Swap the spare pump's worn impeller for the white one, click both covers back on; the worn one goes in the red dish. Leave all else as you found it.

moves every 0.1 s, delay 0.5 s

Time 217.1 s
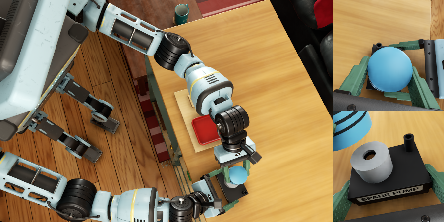C574 R558744247579550535541500409100e438713236 L559719257523573436406501467055e508701356

L500530502e493517503
L500523500
L500514499
hold
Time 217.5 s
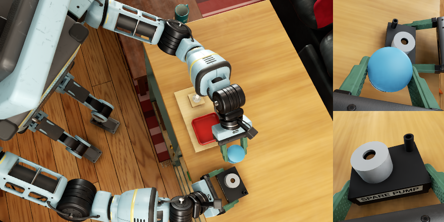C574 R558744247579550535541500409100e438713236 L558726271523573436406500466055e509708370

L500502500
hold
hold
L500506501
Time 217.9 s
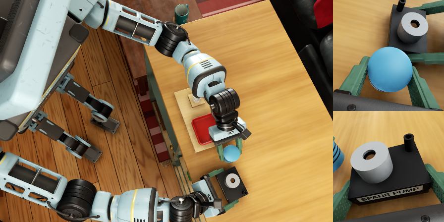C574 R558744247579550535541500409100e438713236 L558735271523573436406500466055e506713371

L500511501
L500514501
L500512500
L500510500
L500507500
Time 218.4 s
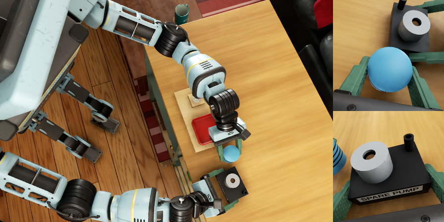C574 R558744247579550535541500409100e438713236 L558737271523573436406500466055e506713371

L500504500
hold
hold
L500500500500500500511
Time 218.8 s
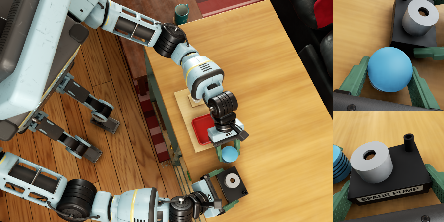C574 R558744247579550535541500409100e438713236 L558742272523573436406500466055e505715371

hold
hold
hold
L500499500
L500494500
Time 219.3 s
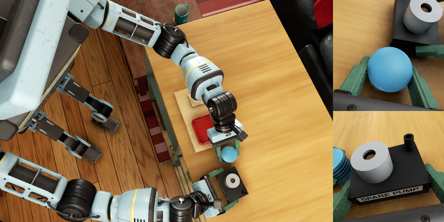C574 R558744247579550535541500409100e438713236 L558743272523573436406500466055e505716371

L500486500
L500474500
L499465499
L500461493
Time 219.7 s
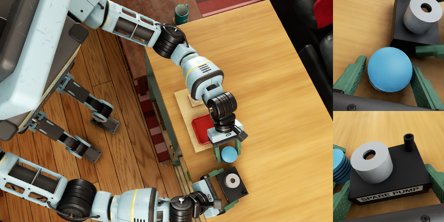C574 R558744247579550535541500409100e438713236 L558743272523573436406500466066e505716371

L500464485500502500495
L500477469500503500500
L500492457500504500495
L500502458500504500500
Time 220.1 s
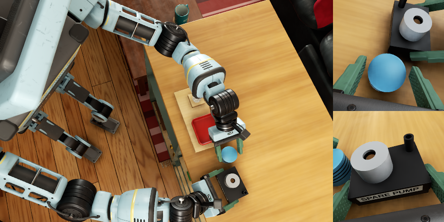C574 R558744247579550535541500409100e438713236 L558733271523573436406500466066e507711371

L500508467500504500500
L501516481
L501521491
L501522497
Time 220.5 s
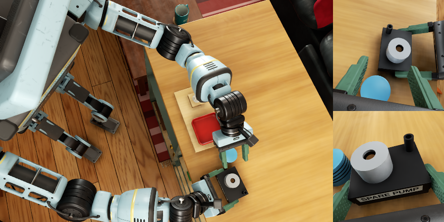C574 R558744247579550535541500409100e438713236 L559722259521573435405500470058e508703358

L500519499
L500514500
L500510501
L500505501
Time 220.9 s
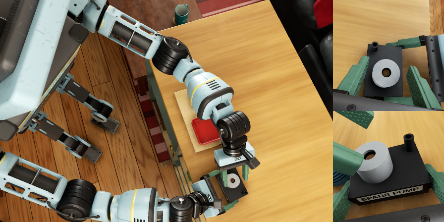C574 R558744247579550535541500409100e438713236 L559728250518573434404500473058e505701348

hold
L500500500
hold
L500500500500500500474
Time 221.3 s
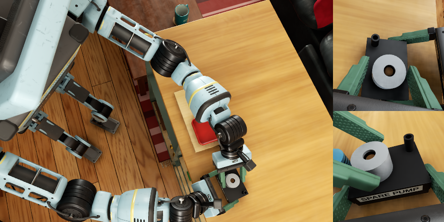C574 R558744247579550535541500409100e438713236 L559734249518573434404500473058e504704348

hold
hold
hold
hold
hold
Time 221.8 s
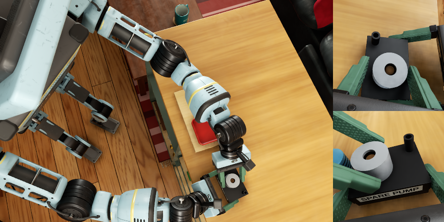C574 R558744247579550535541500409100e438713236 L559735250518573434404500473048e504704348

R500503500 L501496500
R499506500500500501500 L501493500
R499510499 L500488499
R498512499 L500484499
R498513499499500502500 L500487500
R499512499 L502487500
R499510499 L506482504500499501500
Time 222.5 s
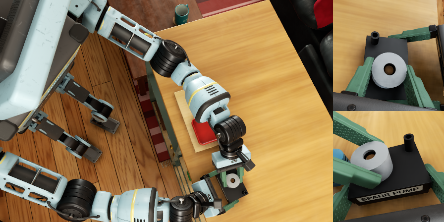C574 R558744247579550535541500409100e438713236 L559735250518573435404500473045e504704348

R499507499500500501500 L512481512500498501500
R499504499 L522487523500496500500
R499502499500500500500 L530494531500495500500
R499501499 L536500536500494500500
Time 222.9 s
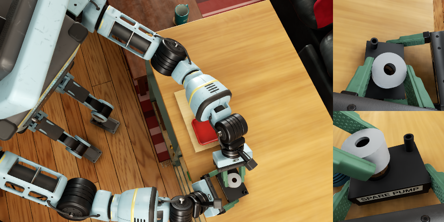C574 R558744247579550535541500409100e438712237 L559728249519573434404500473045e505701348

R499500499 L536502536500493500500
L530512531500494500500
L522521522500496500500
L512528512
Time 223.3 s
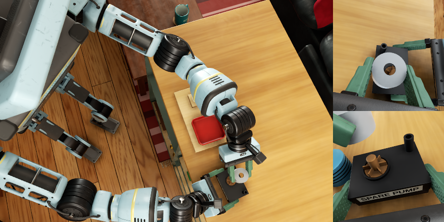C574 R558744247579550535541500409100e438713236 L566722257521573435405500469045e508698353

L504529504500499499500
L500523500
L499514499
L500505500
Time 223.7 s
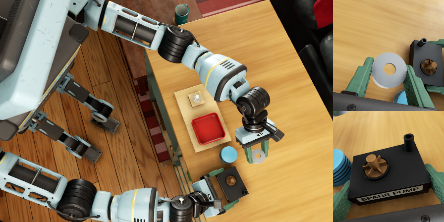C574 R558744247579550535541500409100e438713236 L580725271526573437408499461045e510698358

L500502500
R500500500
hold
L500501500
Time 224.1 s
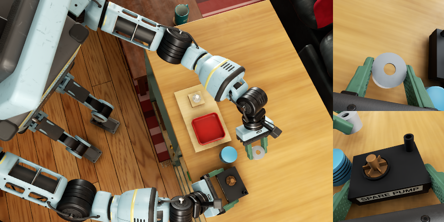C574 R558744247579550535541500409100e438713236 L582736273528573437409500460045e509702358

L500505500
L500510500
L500513500
L499512500
L499510500
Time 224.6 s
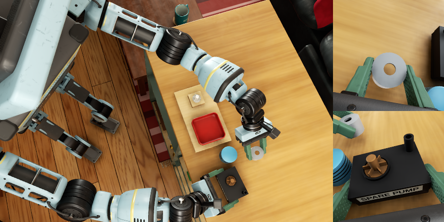C574 R558744247579550535541500409100e438713236 L582737273528573437409500459045e508702358

L500507500
hold
hold
hold
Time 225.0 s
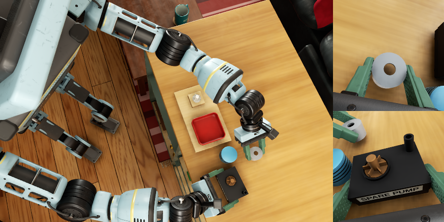C574 R558744247579550535541500409100e438713236 L582741273528573437409500460045e508704358

L500500500500500500513
hold
hold
hold
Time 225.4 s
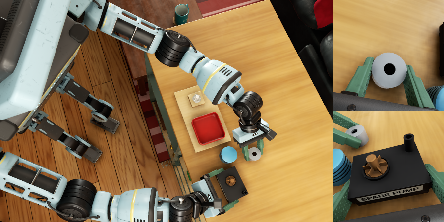C574 R558744247579550535541500409100e438713236 L582743273528573438409500460045e507704357

L500497500
L500490500
L500479500e502494500
L500468500e503490501
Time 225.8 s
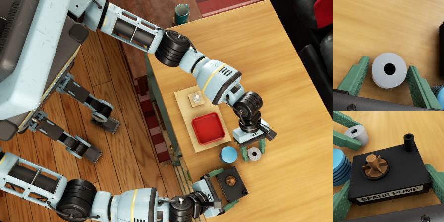C574 R558744247579550535541500409100e438713236 L582743273528573438409500460058e507704357

L496462496500501500496e505486500
L490463490501502501500e503486497
L480472480501503501487
L469486468501505500500
L464496462501507500490
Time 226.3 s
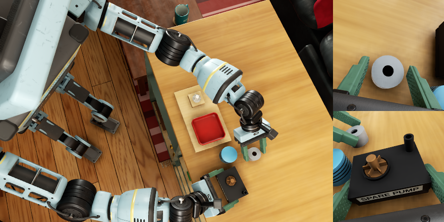C574 R558744247579550535541500409100e438713236 L582737273528573437409500460058e508702358

L464500463501507500500
L470504469500506500495
L478511478500504501500
L487517487
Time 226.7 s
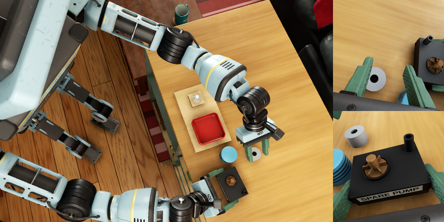C574 R558744247579550535541500409100e438713236 L575723267525574437407500463042e509698355

L494518494500501500500
L499516499
L500513500
L500508500
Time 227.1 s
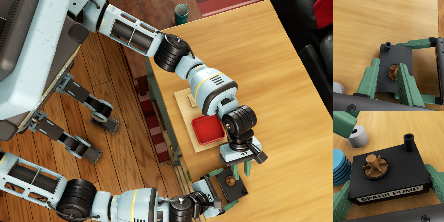C574 R558744247579550535541500409100e438713236 L561724252519574436404500472027e506699348

hold
hold
L500500500500500500473
hold
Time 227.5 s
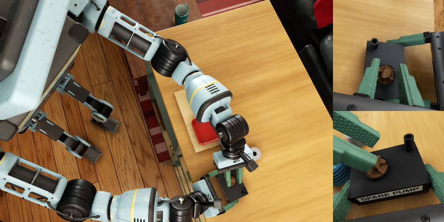C574 R558744247579550535541500409100e438713236 L559731249518574436404500473027e505702347

hold
hold
hold
hold
L499494500
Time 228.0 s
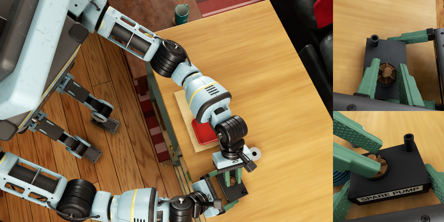C574 R558744247579550535541500409100e438713236 L559733249518574436404500473019e504702347

L499488500
L500478500
L499472502
L496470510
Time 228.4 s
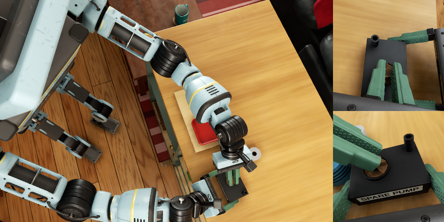C574 R558744247579550535541500409100e438713236 L559733249518574436404500473011e504702347

L493478521500498500500
L489490535500497500500
L484498546500497500500
L482500552500497500500e502522553
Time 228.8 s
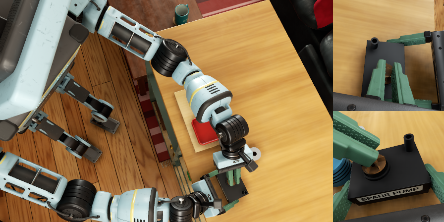C574 R558744247579550535541500409100e438713236 L559727249518574436404500473011e506699347

L482500553501496500500
L481501553501496501500
L482502550500497501500
L485507541500497500500
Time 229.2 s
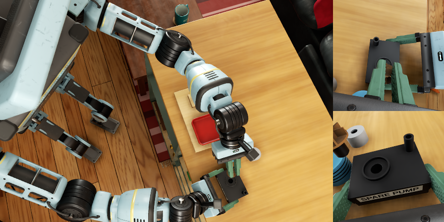C574 R558744247579550535541500409100e438713236 L555719261521574436405500470011e509704364

L489512531
L494514517501499501500
L498512506
L500507501500500500500
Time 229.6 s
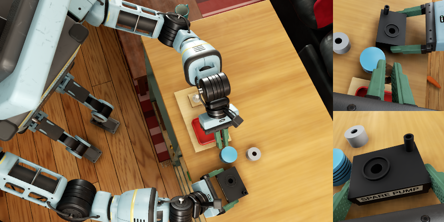C574 R558744247579550535541500409100e438713236 L546719283524574437406500465011e508710386

hold
hold
hold
L500505500
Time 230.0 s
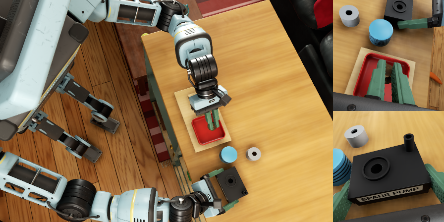C574 R558744247579550535540500409100e438713236 L542723294525575438407500462011e505712395

L500510500
L500515500
L501516500
L501514500
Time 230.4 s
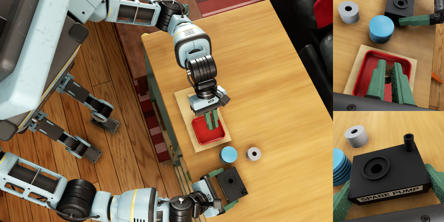C574 R558744247579550535541500409100e438713236 L542724294525574438407500462011e505713396

L500511500
L500508500
L500506500
hold
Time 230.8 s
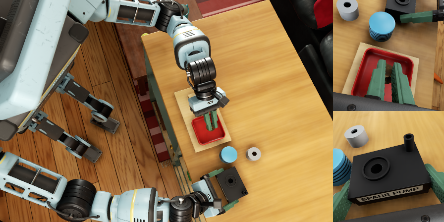C574 R558744247579550535541500409100e438713236 L542729294525575438407500462011e503715397

hold
L500500500
hold
hold
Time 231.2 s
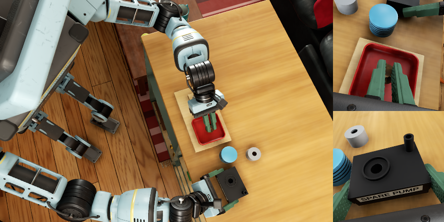C574 R558744247579550535541500409100e438713236 L542734294525574438407500462011e502716397

hold
L500500500500500500516
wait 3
L500498500
L500495500
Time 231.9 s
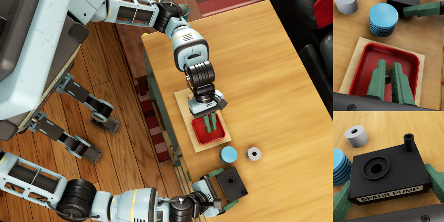C574 R558744247579550535541500409100e438713236 L542734294525574438407500462011e502716397

L499488502
L497480507500499500500
L494478516500498500507
L489487530501496500500
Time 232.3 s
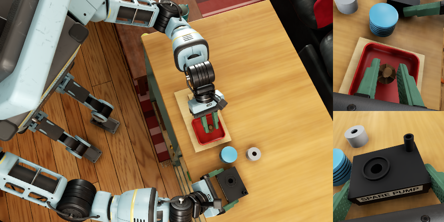C574 R558744247579550535541500409100e438713236 L542734294525574438407500462027e502716397

L486497541501495501512
L485500543501495501500
L486501539501496500500
L488501531501497500500
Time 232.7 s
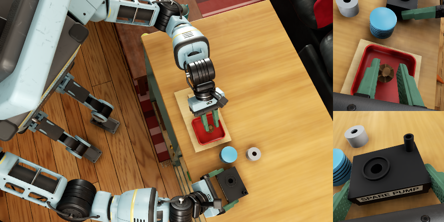C574 R558744247579550535541500409100e438713236 L541727296526574438408500461027e503713400

L491500523501497500503
L495500515
L498500509
L499500504500500501500
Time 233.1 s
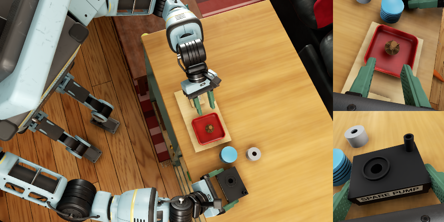C574 R558744247579550535541500409100e438713236 L536725313530575441411500455039e497710417

hold
hold
L499507500500500500488
L499514500500500500485
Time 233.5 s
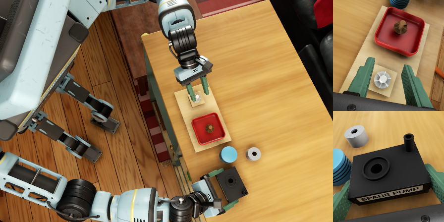C574 R558744247579550535541500409100e438713236 L532725322532576443412500452042e494707425

L499518500
L500518500
L500515500
L500510500
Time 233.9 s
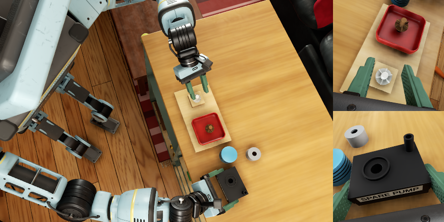C574 R558744247579550535541500409100e438713236 L532725323531576443412500452042e493707425

L500505500
L500502500
hold
hold
